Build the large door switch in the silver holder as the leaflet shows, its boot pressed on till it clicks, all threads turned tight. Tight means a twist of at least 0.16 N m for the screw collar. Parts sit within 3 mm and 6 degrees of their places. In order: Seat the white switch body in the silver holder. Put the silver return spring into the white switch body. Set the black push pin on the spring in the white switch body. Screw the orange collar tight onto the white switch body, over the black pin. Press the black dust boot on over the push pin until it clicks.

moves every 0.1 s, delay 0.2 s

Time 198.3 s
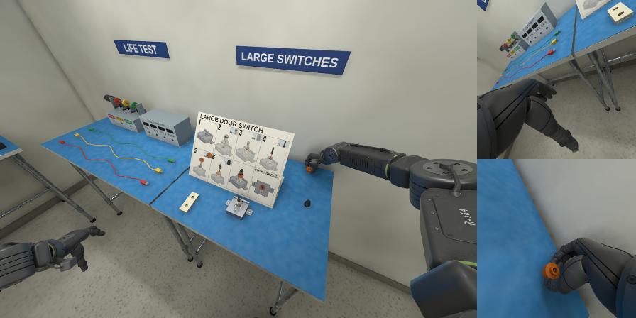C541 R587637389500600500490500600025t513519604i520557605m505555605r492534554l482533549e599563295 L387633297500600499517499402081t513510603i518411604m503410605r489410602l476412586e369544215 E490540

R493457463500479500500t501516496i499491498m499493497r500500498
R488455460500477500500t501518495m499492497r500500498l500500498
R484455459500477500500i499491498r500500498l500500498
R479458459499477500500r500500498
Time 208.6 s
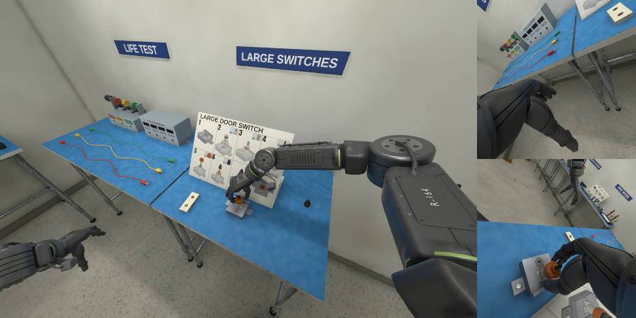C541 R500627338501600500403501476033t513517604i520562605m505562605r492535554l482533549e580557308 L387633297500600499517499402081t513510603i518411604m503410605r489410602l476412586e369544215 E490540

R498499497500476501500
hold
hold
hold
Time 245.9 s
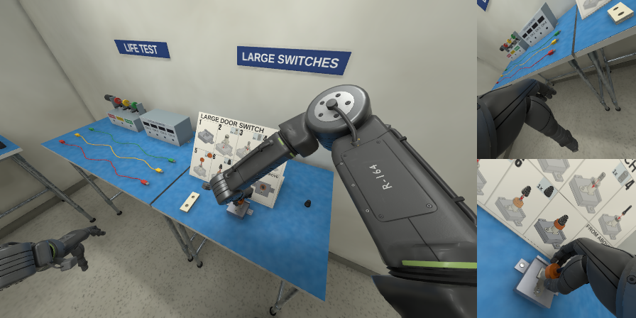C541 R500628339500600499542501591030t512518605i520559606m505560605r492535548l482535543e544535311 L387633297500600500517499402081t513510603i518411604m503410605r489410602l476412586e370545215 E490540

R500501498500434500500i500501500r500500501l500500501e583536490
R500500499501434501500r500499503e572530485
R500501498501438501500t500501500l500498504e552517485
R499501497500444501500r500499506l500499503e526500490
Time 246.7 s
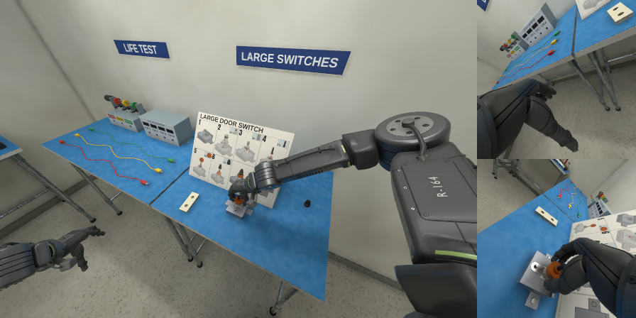C541 R499628337503600498414503551033t512517605i520562606m505562605r492533554l482533548e578545307 L387633297500600499517499402081t513510603i518411604m503410605r489410602l476412586e369544215 E490540

R499500499501470501500
R500501497500466501500r500500501l500499501
R500500497500455501500
R499500497500443501500e484542508
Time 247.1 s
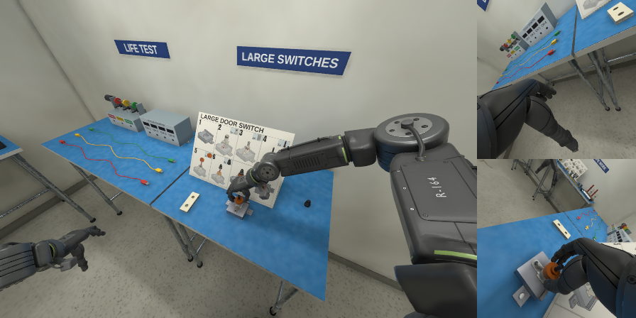C541 R500628339502600500401502515032t512517605i520562606m506561605r492533555l482533549e579546308 L387633297500600500517499402081t513510603i518411604m503410605r489410602l476412586e369545215 E490540

R498500497499436501500
R498499497499442501500
R498499497500462501500
hold
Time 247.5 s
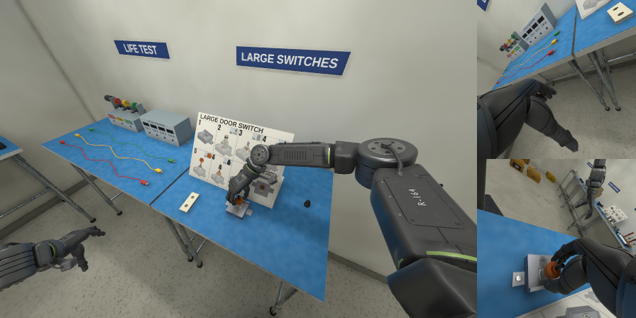C541 R500628338501600500413501451032t512517605i520562606m506561605r492533556l482532550e576560309 L387634297500600499517499402081t513510603i518411604m503410605r489410602l476412586e369545215 E490540

hold
hold
hold
R499501498500502499500t500505500i500494500m500495500
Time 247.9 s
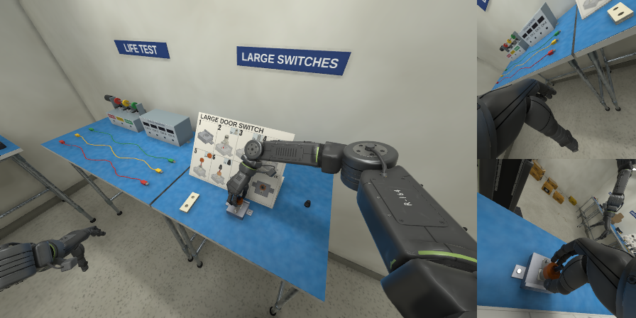C541 R500628338500600500427500432032t512517605i520562606m506561605r492533556l482532550e570563311 L387633297500600500517499402081t513510603i518411604m503410605r489410602l476412586e369545215 E490540

R499501498500505499500
R499501498500514499500t500505500i500493500m500494500
R500501498500528500500t500505499i499497499m500498499e518496495
R500501498500540500500t502516496i499493498m499494497r500501498l500501499
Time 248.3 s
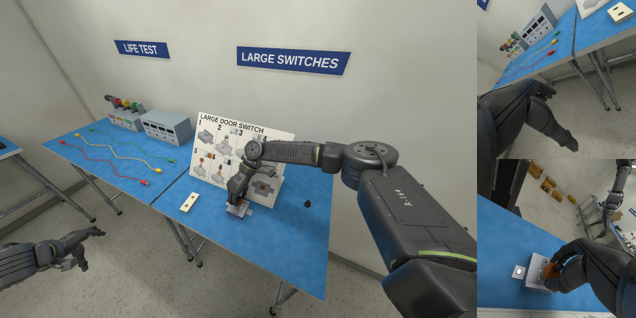C541 R500628338500600500425500434027t512519605i520558606m506558606r492533556l482532550e570563311 L387634297500600499517499402081t513510603i518411604m503410605r489410602l476412586e369545215 E490540

R500501499500547500500t504526491i498489496m499489495r500500497l501500498e526484491
R499500498500549500500t505528489i498486495m499487494
R498500498501550500500t505528489i498485495m500486494r500500498l501500498
R498501496501549500500t504527490r500500498l500500498
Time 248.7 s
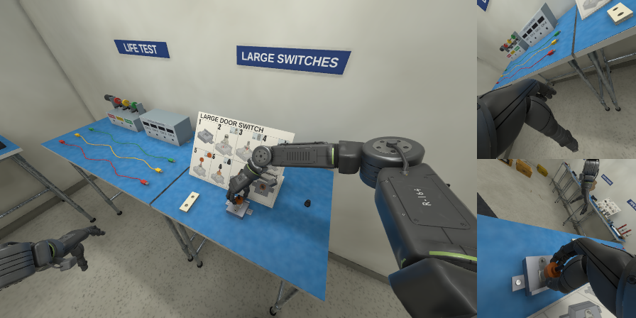C541 R500628338501600500403501475023t512522604i520557605m505558605r492534554l483533549e578559309 L387633297500600500517500402081t513510603i518411604m503410605r489410602l476412586e369544215 E490540

R498501495500544500500i497484495m500486495r500500498l500500498e496467498
R498501494499539500500r500500498l500500498e504491497
R498501496499537501500e515520496
R500501498500538501500r500500498l500500498
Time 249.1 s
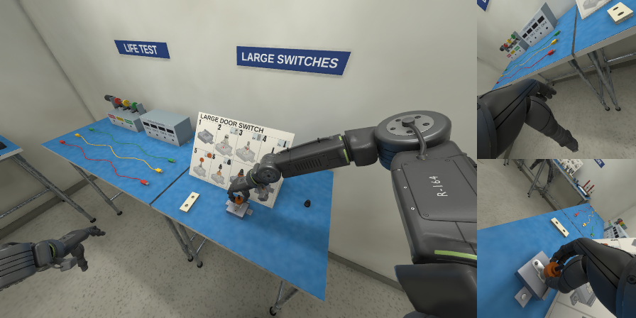C541 R500628338501600500405502530023t512522604i521556605m506558605r492533551l483533546e579545308 L387633297500600499517499402081t513510603i518411604m503410605r489410602l476412586e369545215 E490540

R500501499501539501500
R499501500501539500500
R499501499501539500500t506527489r499501499l500501499
R499501499501539500500e488511506
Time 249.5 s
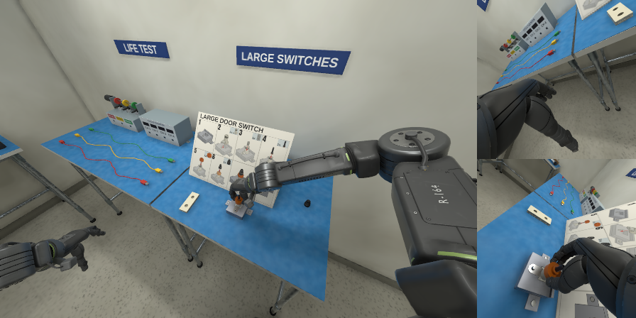C541 R499628338500600499427501569023t511522604i520556605m506558605r492533549l482533544e582552306 L387633297500600499517499402081t513510603i518411604m503410605r489410602l476412586e369544215 E490540

R499501499500538500500
R499501499500535499500t510527489m499485494r500501499l500501499e480501509
R500500499500492500500
Rt513528490i497487496r500501499
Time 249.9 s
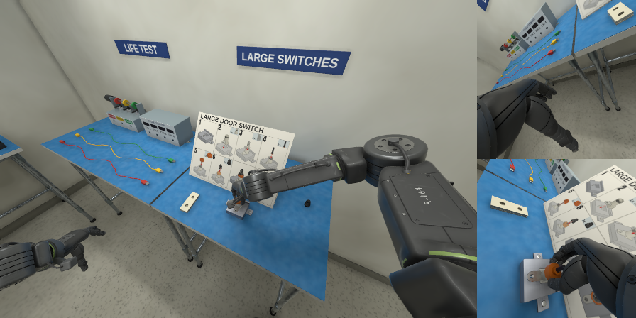C541 R499628338499600499465501594022t507522604i521555605m506558605r491534548l482534544e579557309 L387633297500600499517499402081t513510603i518411604m503410605r489410602l476412586e369544215 E490540

R501500498
hold
hold
R498501498501499500500t506519494i498490497m499490496r500501500
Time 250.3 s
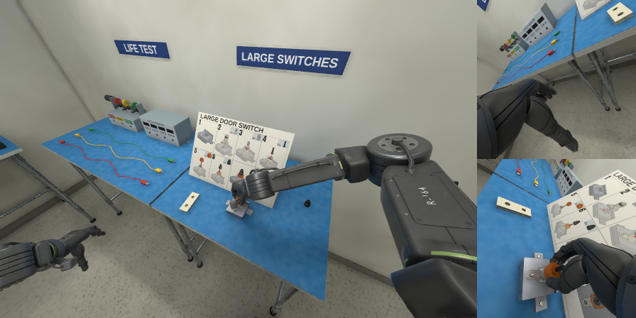C541 R499628338499600499454500589023t511522604i521556606m506557605r492535547l482534543e579557308 L387633297500600499517499402081t513510603i518411604m503410605r489410602l476412586e369544215 E490540

R499501498501496499500t501505499i500498499m500498499r500501500
R499501498501492499500t500499500i500501500m500501500r500499500
R499501498501490499500t500499500i500502500m500501500r500499500
R499501498501490500500t500499500i500502500m500502500
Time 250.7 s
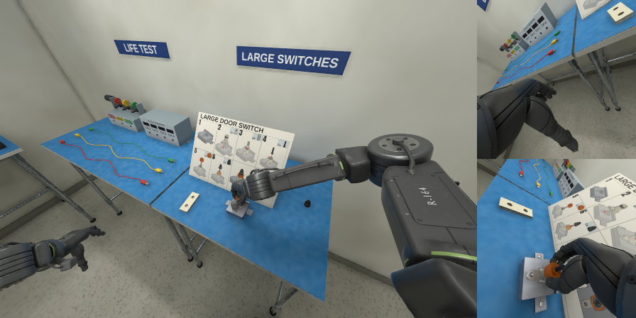C541 R500628338500600500451500587025t511521604i521557605m506558605r492536547l482534543e580557308 L387633297500600499517499402081t513510603i518411604m503410605r489410602l476412586e369544215 E490540

Rt500498500i500502500m500502500
R499501498500497500500t501496500i499504500m500505500r500500502l500500501
Rt501497500i499503500m500503500l500499504
Rt501499500m499500500r500499505
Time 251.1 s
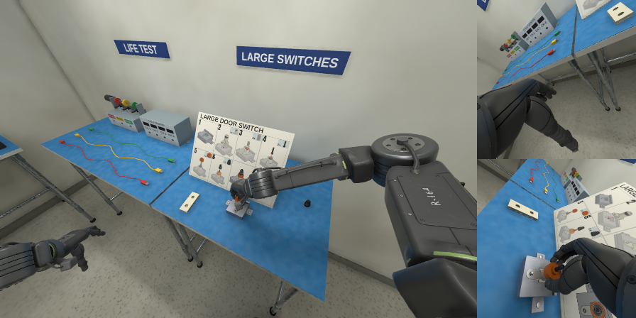C541 R499628338500600501443499582030t511518604i521560606m506561605r492535548l482534543e581556307 L387633297500600499517499402081t513510603i518411604m503410605r489410602l476412586e369544215 E490540

Rr500499503l500499502
Rt501501500l501499503
Rr500500502
R499501497
